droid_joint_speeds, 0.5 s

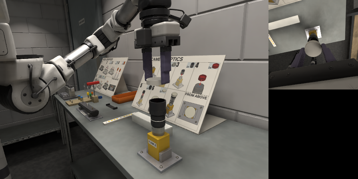R joints -22 114 64 113 57 103 79, 519 -256 227, 1 0 -100, 1 -100 0, 50. Torso joints 593. Base. Camera 249 -555 289, 55 81 -22, 82 -57 -6

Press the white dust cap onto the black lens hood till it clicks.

[-0.01, -0.10, 0.12, 0.14, 0.12, -0.11, -0.03, 0.63, 0.000, 0.000, 0.000, 0.000]
